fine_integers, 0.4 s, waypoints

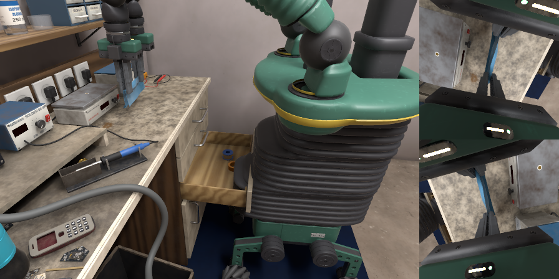R 598 4 445, 5 0 -100, 100 -2 5, 3. L 599 115 444, 5 0 -100, -100 2 -5, 9. Base. Camera 244 833 713, 12 -85 -52, -99 -12 -2
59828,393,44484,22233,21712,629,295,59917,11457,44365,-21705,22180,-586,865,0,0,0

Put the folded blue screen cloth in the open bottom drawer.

59933,572,44434,22181,21663,577,444,59994,11602,44273,-21703,22176,-580,606,-3070,-792,-129
